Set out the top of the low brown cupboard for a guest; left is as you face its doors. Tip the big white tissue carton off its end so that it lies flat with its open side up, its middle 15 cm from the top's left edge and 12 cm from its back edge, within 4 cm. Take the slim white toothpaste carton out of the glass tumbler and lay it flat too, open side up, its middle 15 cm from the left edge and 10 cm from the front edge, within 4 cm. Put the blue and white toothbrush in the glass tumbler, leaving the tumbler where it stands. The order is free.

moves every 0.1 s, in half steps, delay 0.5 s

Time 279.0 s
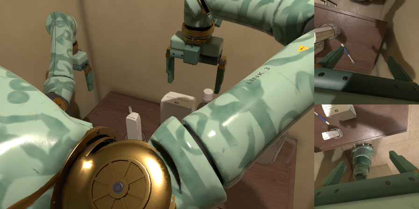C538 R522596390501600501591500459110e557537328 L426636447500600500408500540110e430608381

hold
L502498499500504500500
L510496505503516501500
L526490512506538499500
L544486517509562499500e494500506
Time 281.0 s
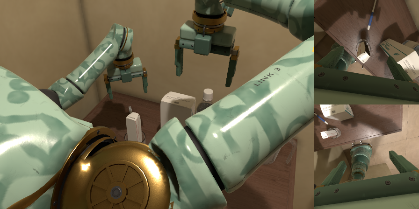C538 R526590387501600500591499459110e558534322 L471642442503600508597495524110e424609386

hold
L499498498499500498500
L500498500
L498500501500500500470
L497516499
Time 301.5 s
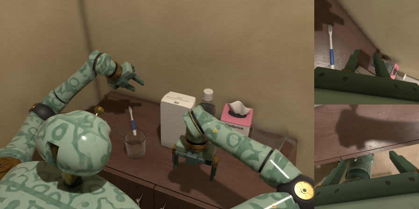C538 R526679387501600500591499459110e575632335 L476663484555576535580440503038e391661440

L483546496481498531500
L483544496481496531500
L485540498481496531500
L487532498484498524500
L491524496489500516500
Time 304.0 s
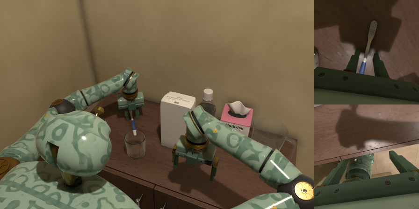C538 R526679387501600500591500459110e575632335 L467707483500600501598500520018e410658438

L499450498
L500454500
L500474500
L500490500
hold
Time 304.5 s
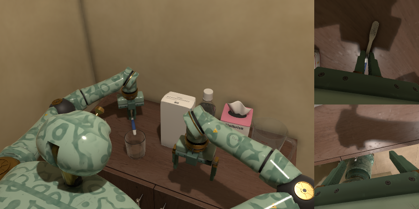C538 R526679387501600500591499459110e575632335 L467704483500600500598500520010e410657438

hold
L501490494501508494500
L504480491503518489500
L505472485504526483500
L508466483505530478500
L508466483504530476500e458514505
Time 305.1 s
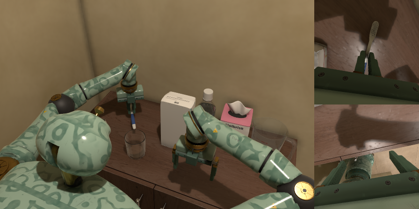C538 R526679387501600500591499459110e575632335 L467697483500600500598500520010e411652438

L507464481503532479500
L507464481505532478500
L507464481505532478500
L507464481505532478500
L509464480505532478500
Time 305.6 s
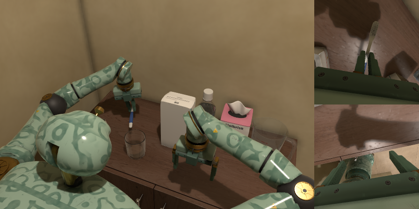C538 R526679387501600500591500459110e575632335 L469691480514599503599486500010e403652440

L508464479505532478500
L506464480503532479500
L507462481503532479500
L506462480505532478500
L506462480505532478500
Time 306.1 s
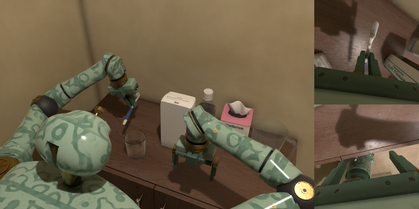C538 R526679387501600500591500459110e575632335 L471681476534594501590468470010e394654440

L506462480505532478500
L507462477505532478500
L507464477505532478500
L505464478505532478500
L504466476505532478500
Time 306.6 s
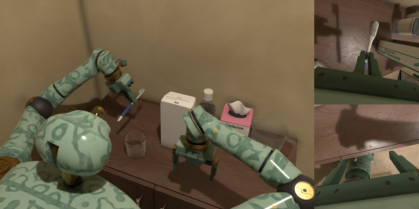C538 R526679387501600500591500459110e575632335 L473672470551586492569454444010e389655440

L505470474503532479500
L505474474503532479500
L505476471505532478500
L506480468505532478500
L505484466505532478500
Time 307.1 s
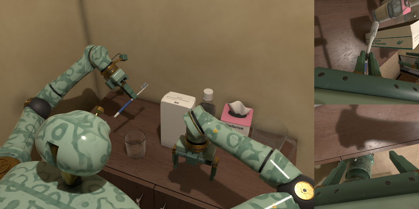C538 R526679387501600500591499459110e575632335 L474662465563575479539446425010e388656440

L504488465505532478500
L504490465505532478500e512520500
L503490463505532478500
L503492463503532479500
L503492463503532479500
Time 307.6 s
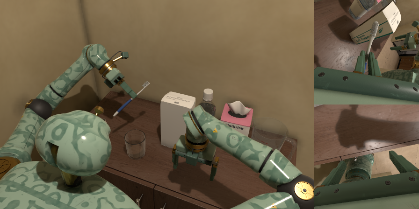C538 R526679387501600500591499459110e575632335 L476656457568563463504446416010e388657440

L503494463505532478500
L503492463505532478500
L503492463506532480500
L503492463506532480500
L501492464505532478500
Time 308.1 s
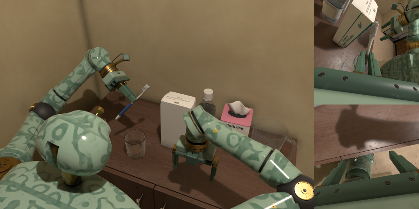C538 R526679387501600500591499459110e575632335 L477654449567552447472452417010e391662440

L498494463505532478500
L500494462505532478500
L501494464506532480500
L499492465506532480500
L499494465503532479500
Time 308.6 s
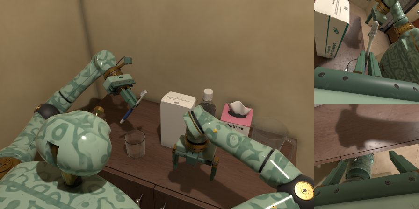C538 R526679387501600500591499459110e575632335 L478652438557542429438466430010e395663440

L499494465503532479500
L498494466504532481500
L499494472506526482500
L499496479504518488500
L498498489501510494500
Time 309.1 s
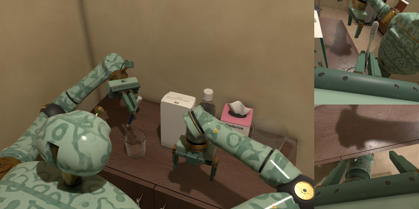C538 R526679387501600500591499459110e575632335 L478650429542536417415485450010e400663439

L500500496501504497500
hold
hold
L498528501
L496558505
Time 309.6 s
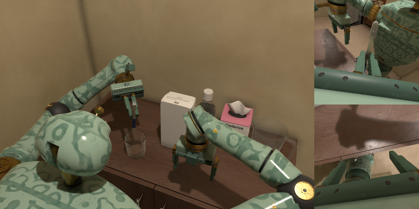C538 R526679387501600500591499459110e575632335 L478649422527534410404500471010e406661439

L496578509
L496582509
L497572507
L496556505
L498544504
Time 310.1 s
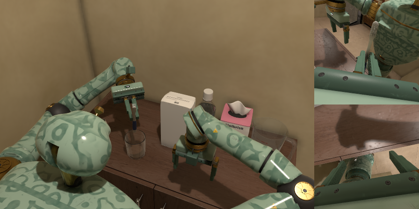C538 R526679387501600500591500459110e575632335 L478654422527534410404500472010e406662439

L499538503
L498522501
hold
hold
hold
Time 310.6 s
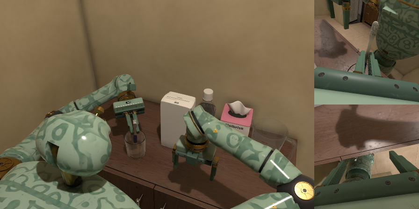C538 R526679387501600500591499459110e575632335 L477672424527534410404500472010e402671438

L500498500500500500535
hold
L501500497
hold
L497488507
L491470524
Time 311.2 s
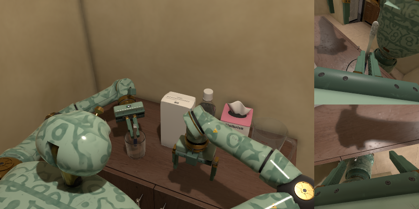C538 R526679387501600500591499459110e575632335 L477676425527534410404500472010e402673437

L487452536501498502540
L484440543504494502540
L481434542509488506540
L482438535514480510525
L489442528516474514500e479468504
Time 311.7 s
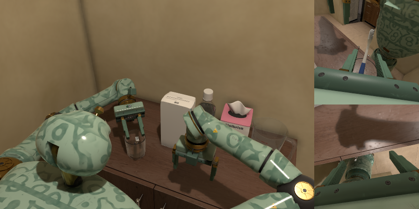C538 R526679387501600500591499459110e575632335 L477676425527534410404500472045e402672438

L501444525517472515500
L521440529517472515500
L545438538517472513500
L562440539517474513500
L570446537517474513500
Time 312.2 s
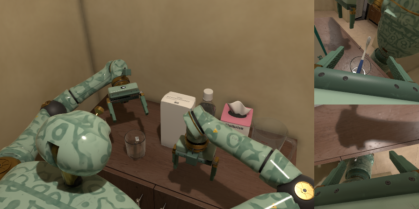C538 R526679387501600500591499459110e575632335 L473661436533540415407498463110e400659440

L574458527518472514500
L573474516518470514500
L571490505518470514500
L571502496519472512500
L571510489519472512500
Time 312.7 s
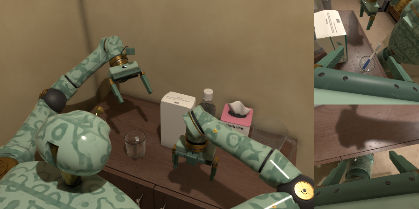C538 R526679387501600500591499459110e575632335 L478647444545556430418494442110e406643438

L570514487518472514500
L560514486516476511500
L546512488512482509500
L529508494508488505500
L514504496504494502500
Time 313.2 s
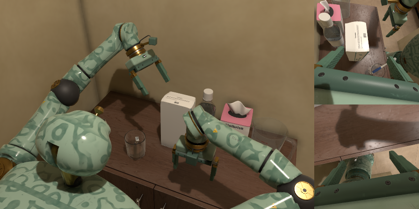C538 R526679387501600500591499459110e575632335 L497639449551572452437494423110e422631431

hold
hold
hold
L507518496500498500500
L513538494500496500500
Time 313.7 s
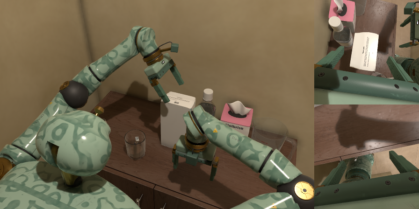C538 R526679387501600500591499459110e575632335 L513643446550582474455500411110e430629426

L516546495
L513542494502498499500
L512536493
L508528495
L505514497
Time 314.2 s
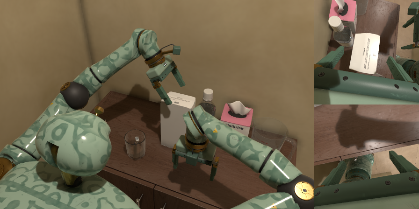C538 R526679387501600500591499459110e575632335 L515646446551583476457500410110e430631427

L502504499
hold
L499498498500500500460
L499498498500500500460
L499498498500500500460
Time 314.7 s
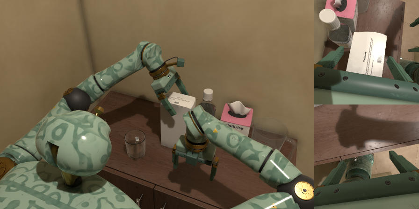C538 R526679387501600500591499459110e575632335 L518656444551583477458500409110e429638429

L499498498500500500460
L499496498500500500490
L499486498500500500490
L499474498500500500490
L499468498
L499470498
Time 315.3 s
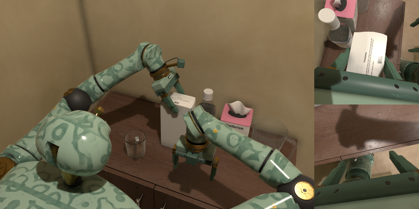C538 R526679387501600500591499459110e575632335 L518656444551583477458500409075e430639429

L499480498
hold
hold
hold
L488498507502490499500e483514515
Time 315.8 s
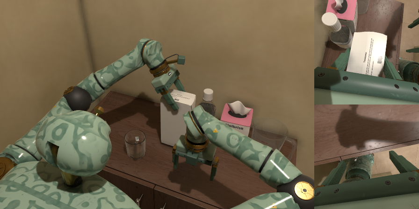C538 R526679387501600500591499459110e575632335 L518652444551583476458500409074e431635428

L479498515506480499500
L471498525511472498500
L466496528512468500500
L462494530512466500500
L461496532512464500500
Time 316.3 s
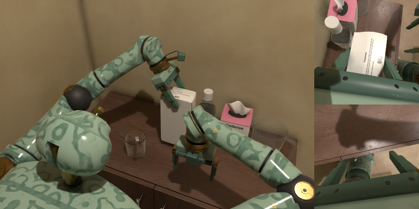C538 R526679387501600500591499459110e575632335 L518650444551583477458500409074e431634427

L461498532512464500500
L461496532513464502500
L461496532513466502500
L458496531513466502500
L457498534514466503500e470498505
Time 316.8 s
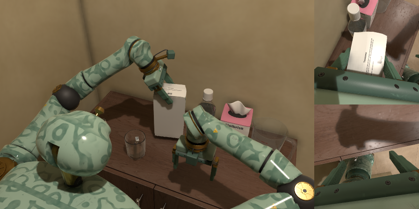C538 R526679387501600500591500459110e575632335 L510649452555583501486511402074e420638434

L457500536515466505500e476496503
L456504539516466507500
L454504540516466507500
L453506541515466509500e481472496
L451508542516466514500e485460491
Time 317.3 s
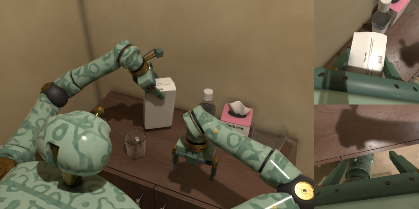C538 R526679387501600500591500459110e575632335 L499649461549582529518522404074e409637437

L451510542517468515500e488458489
L452512544517470515500e489456486
L450512545516470514500e498456485
L449510543517468515500e506466487
L450510541517468515500e514470484
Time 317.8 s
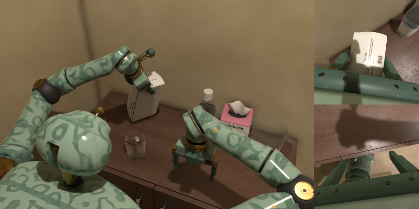C538 R526679387501600500591499459110e575632335 L487651473530579553545538419074e403634437

L453512541517470515500e520468483
L451510542517470515500e525474484
L452508540517470515500e529488489
L462522533516472518500
L475532525517476520500
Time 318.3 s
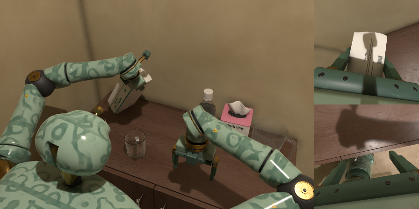C538 R526679387501600500591499459110e575631335 L474655485501572570559556441074e402623434

L498544508515486521500
L516550495511494521500
L525550487508498521500
L525544487510500520500
L523534488509502518500
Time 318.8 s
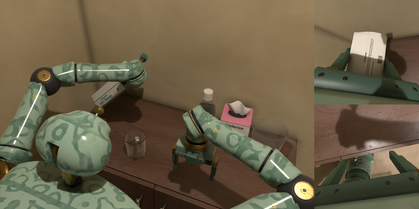C538 R526679387501600500591499459110e575632335 L462660496471558576561572468074e409619431

L519526488507502515500
L512514493503500508500
hold
hold
hold
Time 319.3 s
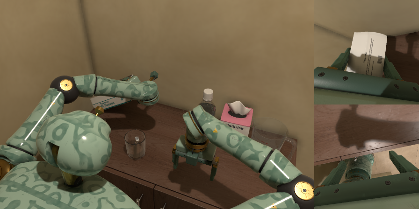C538 R526679387501600500591499459110e575632335 L466672495458543580547585479074e423626429

L502518496502498499537
L508538495
L510546494
L510546494
L510546494
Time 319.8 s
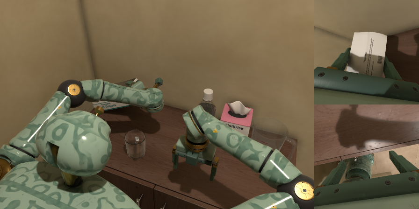C538 R526679387501600500591499459110e575632335 L468675494456539581542589480074e428629427

L514544492
L519530486
L523514481
L527504476
L527498476
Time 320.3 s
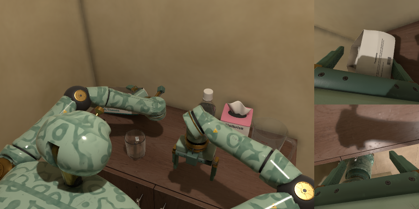C538 R526679387501600500591499459110e575632335 L470685493455539581543589481110e431635427

L528494478
L525484480
L518460484
L510432489
L505416490
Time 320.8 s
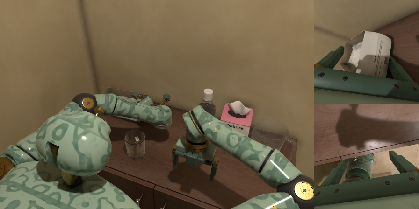C538 R526679387501600500591499459110e575632335 L476691488455538581543589481110e437641425

L507410489
L512404481
L514402473
L514414473
L510436478
